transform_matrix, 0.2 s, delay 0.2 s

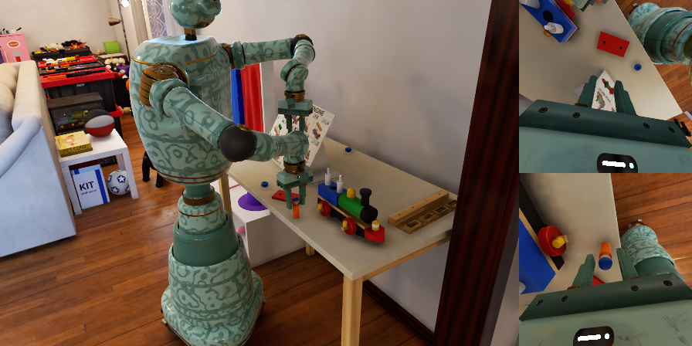R 410 -105 57, 0 0 -100, -71 -71 0, 40. L 381 59 241, 0 0 -100, -99 17 0, 32. Base. Camera 657 -1221 711, -28 86 -43, 96 28 -6
right matrix: 0.708 -0.706 0.002 0.410 -0.706 -0.708 -0.002 -0.105 0.003 0.000 -1.000 0.057; gripper: 0.040
left matrix: -0.173 -0.985 -0.002 0.381 -0.985 0.173 0.002 0.059 -0.002 0.003 -1.000 0.241; gripper: 0.032
base: 0.000 0.000 0.000

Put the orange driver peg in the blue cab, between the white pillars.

right matrix: 0.709 -0.705 0.005 0.410 -0.706 -0.709 -0.001 -0.105 0.004 -0.003 -1.000 0.056; gripper: 0.000
left matrix: -0.172 -0.985 -0.002 0.381 -0.985 0.172 0.002 0.059 -0.002 0.003 -1.000 0.241
